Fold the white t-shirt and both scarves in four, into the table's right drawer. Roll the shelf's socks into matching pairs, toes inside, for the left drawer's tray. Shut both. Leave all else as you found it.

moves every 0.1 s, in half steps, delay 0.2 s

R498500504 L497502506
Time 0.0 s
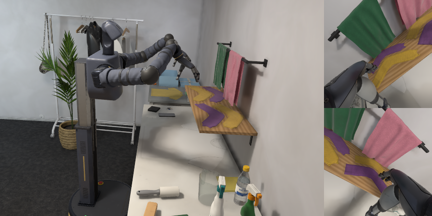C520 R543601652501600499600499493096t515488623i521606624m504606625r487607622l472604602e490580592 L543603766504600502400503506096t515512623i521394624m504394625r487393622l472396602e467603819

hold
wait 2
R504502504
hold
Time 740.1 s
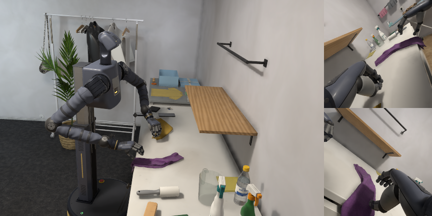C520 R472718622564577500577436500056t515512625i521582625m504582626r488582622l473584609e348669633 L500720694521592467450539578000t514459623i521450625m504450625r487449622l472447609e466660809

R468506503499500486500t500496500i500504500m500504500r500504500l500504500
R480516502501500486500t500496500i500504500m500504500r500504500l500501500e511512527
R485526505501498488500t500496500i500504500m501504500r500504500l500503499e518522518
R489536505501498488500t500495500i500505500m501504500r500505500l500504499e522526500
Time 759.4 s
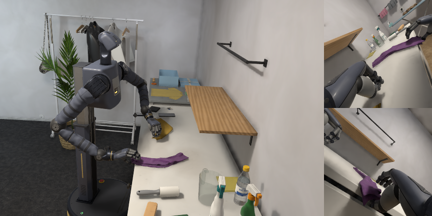C520 R472729624581559500559419500041t515523623i521576625m504580625r487577621l472579609e355676632 L500720694521592467450539577000t511457621i523453624m503449626r487449622l473447609e467659809

R498498504t500500501i500498500m500499500r500495500l500495500
R498498504t500499500i500498500m500497500r500497500l500497500
R498498502t500506500i500497500m500498500r500495500l500495500
R498500502t501517496i500491498m500493499r500496500l500496500
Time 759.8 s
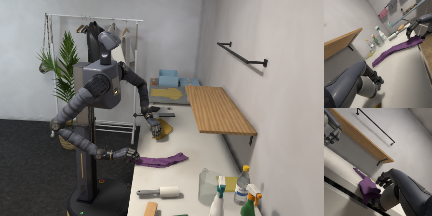C520 R471728624581559500559419500037t515523624i521573625m504576625r487573621l472575609e354676632 L500720694521592467450539577000t511457621i523454624m503449626r487449622l473447609e467659809

R498500504t500503500i500496500m500495500r500496500l500496500 Li501496501
R498500504i500497501
R498500504t499496501i500502501m500500501r500497500l500497500 Lt500501501
R498502504t500509498i500496499m500498499l500497500
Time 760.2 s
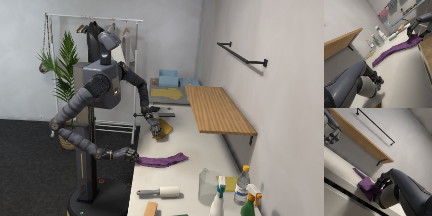C520 R471728624581559500559419500025t516529623i521568625m504570625r487569621l472571609e353675632 L500720694521592467450539577000t511457621i523454624m503449626r487449622l473447609e467659809

Rt500500501i500497500m500497500
R500502504t501504499i500496499r500496500l500497500
Rt502516494i500489497m500494498r500496500l500496500
Rt500501500i500499500m500499500r500497500l500498500
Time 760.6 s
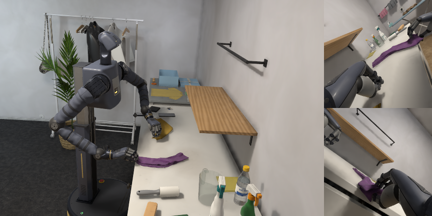C520 R470728624581559500559419500021t515531623i521565625m504568625r487566621l472568609e353675632 L500720694521592467450539577000t511457621i523454624m503449626r487449622l473447609e467659809

R498502502t501511497i500495499m500497499r500498500l501498500
Rt502520491i499489496m500494498l501498500
Rt504531484i499482493m500490497r500498500
R498502504r500498500l500497500
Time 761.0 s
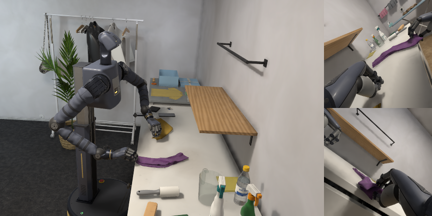C520 R470728624581559500559419500005t516542621i521560624m504564624r488562621l473565609e353675632 L500720694521592467450539577000t511457621i523454624m503449626r487449622l473447609e467659809

Ri499482494m500493498r500497500 Li500497501
R498504504t504527485i499481493m501492498r500497500l500497500
R498506504i499480492m501492497r500497500
R496508504t504528484i500479491m501491497r500497500l500497500 Li501497501
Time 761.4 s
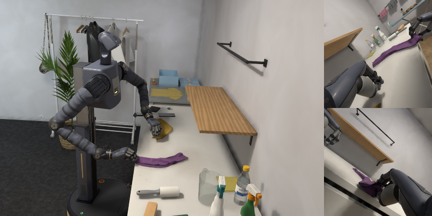C520 R470728624581559500559419500002t516544620i520560625m504561624r487560621l473561609e353674632 L500720694521592467450539577000t511457621i522453625m503449626r487449622l473447609e467659809

hold
hold
R500504502i500478491m500491496r500499500l500499500 Lt500501500
Rt504529483
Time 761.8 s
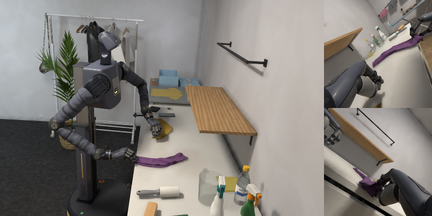C520 R469729624581559500559419500002t516544621i520561625m505560624r487557621l472559609e353674632 L500720694521592467450539577000t511457621i523452625m503449626r487449622l473447609e467659809

hold
R500502504i495479491m500490496r500499500l500499500 Li500499500
hold
Ri493480492
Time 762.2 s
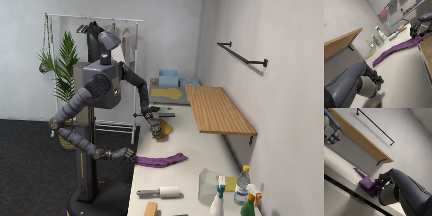C520 R469729624581559500559419500001t517544621i527558625m504561625r487556621l472558609e353674632 L500720694521592467450539577000t512457621i523452625m503449626r487449622l473447609e467659809

Rr500499500
Rt504529484l500499500
Ri496479491m501488495r500499500
Rt506530483r500499500
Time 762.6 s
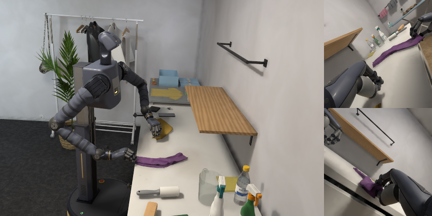C520 R469729624581559500559419500000t514545621i523558625m504561625r487555621l472557609e353674632 L500720694521592467450539577000t511458621i522454624m503449626r487449622l473447609e467659809

Ri499477490l500499500
Rr500499500
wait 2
R502496504499500510500
R504486504500500522500
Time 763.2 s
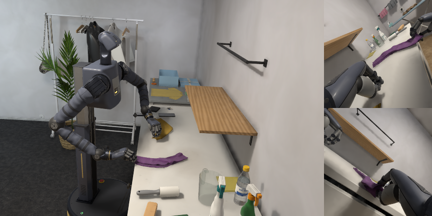C520 R469729624581559500559419500001t511545621i516559625m504561625r487554622l472556609e353674632 L500720694521592467450539577000t511458621i522454624m503449626r487449622l473447609e467659809

R506480505499500532500
R508480505499500534500
R508482505499500534500m500488495
R510484505499500532500
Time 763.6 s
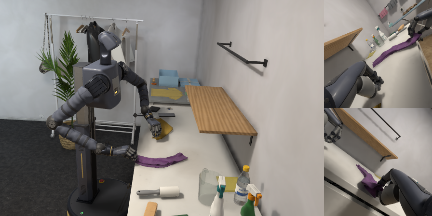C520 R470725624567574500574433500001t511544621i516559625m505561625r487554622l472556609e350671630 L500720694521592467450539577000t511458621i522454624m503449626r487449622l473447609e467659809

R510486505499500532500
R510490505501500534500t509531482
R512492505501500534500m501488495r500499500
R512496505499500534500
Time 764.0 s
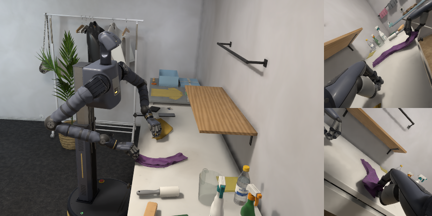C520 R471722625548588500588452500001t511544621i516559625m504560625r487554622l472556609e351671623 L500720694521592467450539577000t511458621i522454624m503449626r487449622l473447609e467659809

R512496505499500534500
R514498505499500534500
R514498505499500534500
R516500506499500534500
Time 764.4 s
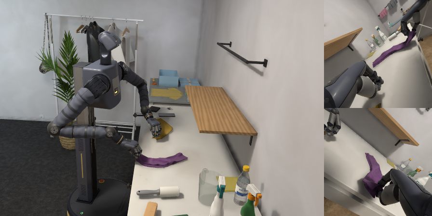C520 R473721625525597500597475500001t512544621i516559625m504560625r487553622l472556609e360677615 L500720694521592467450539577000t511458621i522454624m503449626r487449622l473447609e467659809

R516500506499500536500
R516502506499500536500
R516502504499498534500
R516504504501498534500
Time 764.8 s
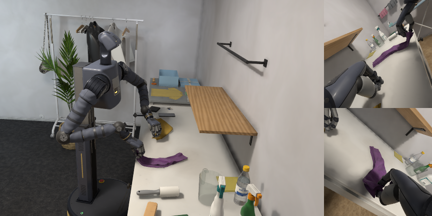C520 R475720625500600500600500500001t512543621i516558625m504559625r487553622l472556609e376684607 L500720694521592467450539577000t511458621i522454624m503449626r487449622l473447609e467659809

R516506504501500534500
R516508506499500534500
R518508506499500536500
R518508506499500536500l500499500
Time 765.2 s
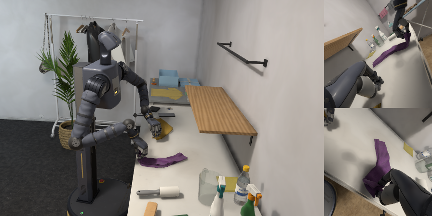C520 R478721625476597500597524500001t512543622i516558625m504559624r487553622l472556609e395689603 L500720694521592467450539577000t511458621i522454624m503449626r487449622l473447609e467659809

R518510504499500534500t508532481
R518512504501500532500
R518514504501500532500
R516514506499500534500e552488483
